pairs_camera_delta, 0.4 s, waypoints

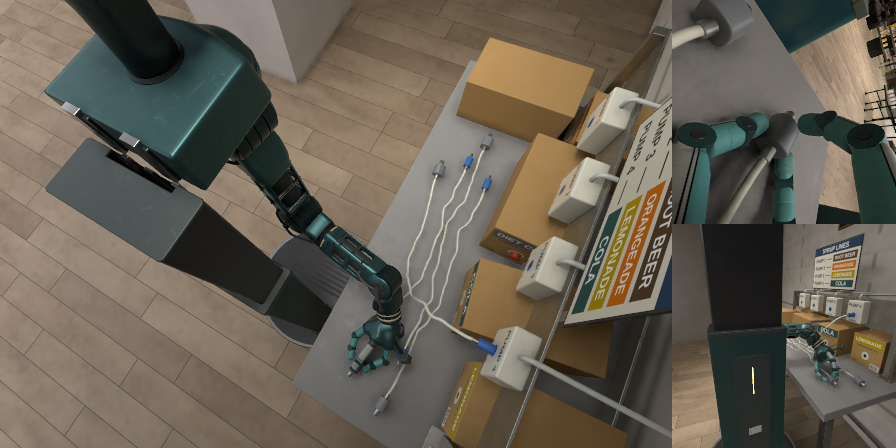R 56 355 937, -51 81 29, -86 -47 -20, 33, tips 0 -25 153, 20 11 152, -23 13 153. Base. Camera 1028, -11 -33 -94

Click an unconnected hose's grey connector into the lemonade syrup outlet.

position x=+0 y=+0 z=-2 rotation rx=+0.1 ry=+0.0 rz=+0.0 grip=-3 thumb thumb_x=+0 thumb_y=-1 thumb_z=+0 index index_x=-7 index_y=-4 index_z=+0 middle middle_x=-1 middle_y=+0 middle_z=+0 | base forward=+0 left=+0 turn_left=+0.0
